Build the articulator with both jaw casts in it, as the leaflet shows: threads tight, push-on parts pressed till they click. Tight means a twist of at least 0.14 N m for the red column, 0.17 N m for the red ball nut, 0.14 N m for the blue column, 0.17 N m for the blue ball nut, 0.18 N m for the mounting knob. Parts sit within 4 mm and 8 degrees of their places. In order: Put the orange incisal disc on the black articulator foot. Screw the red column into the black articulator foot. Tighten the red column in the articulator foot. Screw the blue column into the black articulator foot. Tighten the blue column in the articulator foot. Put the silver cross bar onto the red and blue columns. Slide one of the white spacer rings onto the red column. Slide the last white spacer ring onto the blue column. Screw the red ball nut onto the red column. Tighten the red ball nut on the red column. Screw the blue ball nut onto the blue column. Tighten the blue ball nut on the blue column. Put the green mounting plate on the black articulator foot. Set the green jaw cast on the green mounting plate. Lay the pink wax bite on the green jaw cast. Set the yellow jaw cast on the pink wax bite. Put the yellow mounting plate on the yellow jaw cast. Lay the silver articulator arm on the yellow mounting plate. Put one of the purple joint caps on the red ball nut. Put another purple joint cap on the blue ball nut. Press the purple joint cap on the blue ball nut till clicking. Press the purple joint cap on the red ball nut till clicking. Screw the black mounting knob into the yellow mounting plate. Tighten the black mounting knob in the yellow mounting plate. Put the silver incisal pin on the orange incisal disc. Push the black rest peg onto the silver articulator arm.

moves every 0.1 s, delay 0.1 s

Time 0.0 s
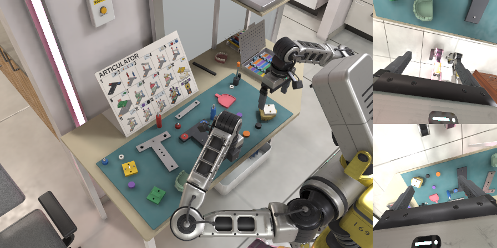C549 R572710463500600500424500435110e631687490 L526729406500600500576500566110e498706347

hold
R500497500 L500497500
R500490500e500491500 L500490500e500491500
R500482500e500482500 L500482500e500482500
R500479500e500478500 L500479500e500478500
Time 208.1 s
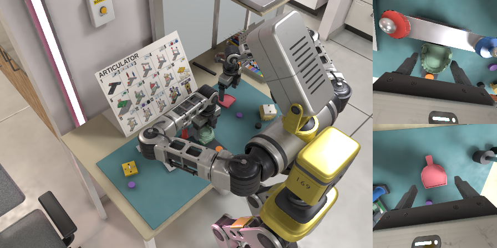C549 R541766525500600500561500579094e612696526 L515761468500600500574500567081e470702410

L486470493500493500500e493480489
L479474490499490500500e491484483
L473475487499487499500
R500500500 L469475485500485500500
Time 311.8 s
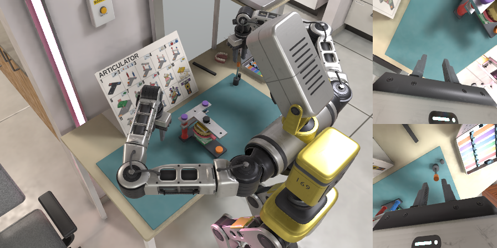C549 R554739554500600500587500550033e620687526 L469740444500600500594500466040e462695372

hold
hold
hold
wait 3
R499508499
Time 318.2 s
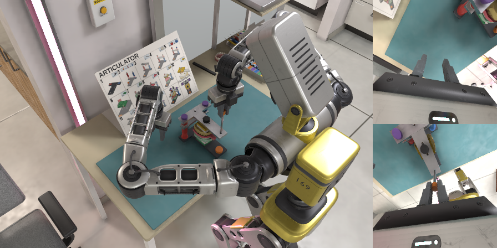C549 R529718452500600500587500550014e577663506 L469740444500600500594500466040e462695372

hold
hold
R500508500
R500517500
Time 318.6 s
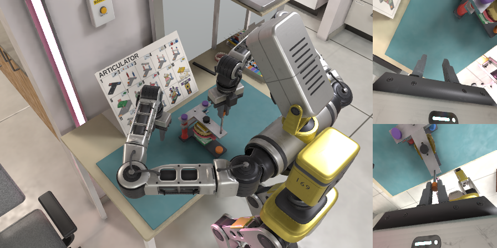C549 R529719452500600500587500550014e577664506 L469740444500600500594500466040e462695372

R500524500
R500528500
R500530500e495510501
R500529500
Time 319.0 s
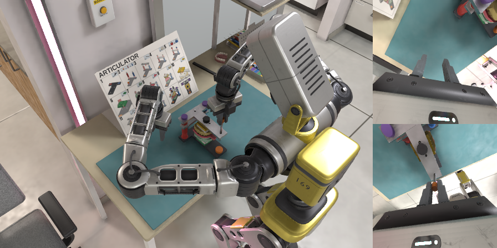C549 R529731452500600500587500550014e575669507 L469740444500600500594500466040e462695372

R500524500
R501519500
R501515501
R501512501
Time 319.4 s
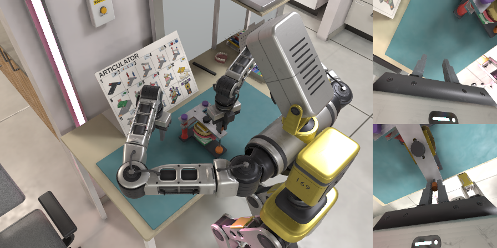C549 R529740452499600500587500550014e573673507 L469740444500600500594500466040e462695372

R501509500
R500506500
hold
R500501500
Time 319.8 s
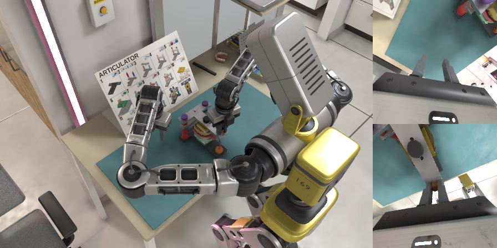C549 R529743452500600500587500550014e573674508 L469740444500600500594500466040e462695372

hold
hold
hold
R500500500500500500511
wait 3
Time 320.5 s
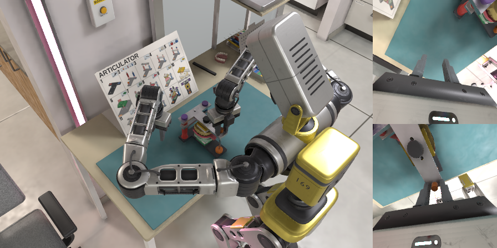C549 R529743452500600500587500550025e573674508 L469740444500600500594500466040e462695372

R500499500
R500491500
R500483501
R501479503
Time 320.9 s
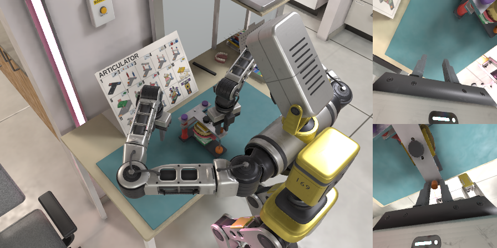C549 R529739452499600500587500550025e574672508 L469740444500600500594500466040e462695372

R502479507500501500509
R503484513500504500500
R505491520500506499500
R509499530499508499500
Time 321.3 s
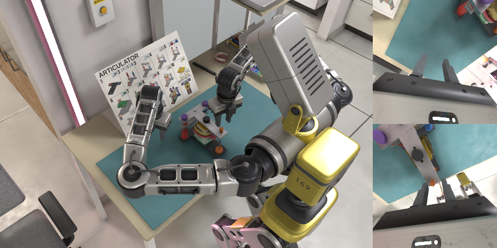C549 R530732457500600500589500546034e579669510 L469740444500600500594500466040e462695372

R511506540500510500500
R513511546500511500500
R514514548500512500500
R514515549500513500500
